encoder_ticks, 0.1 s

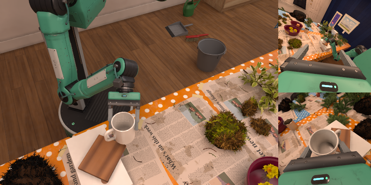R joints 5 15 13 126 -34 -103 -134, 457 -536 215, 21 -78 -58, -96 -26 0, 80. L joints 51 26 -15 101 -72 82 -12, 582 108 500, -2 -98 -21, -93 -6 36, 110. Torso joints 683. Camera 634 -929 888, -19 63 -75, 96 29 0
2110,2223,2190,3478,1657,874,525,80,2628,2346,1875,3201,1227,2985,1908,110,683

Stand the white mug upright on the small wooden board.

2089,2240,2244,3473,1669,872,531,70,2628,2346,1875,3201,1227,2985,1907,110,683
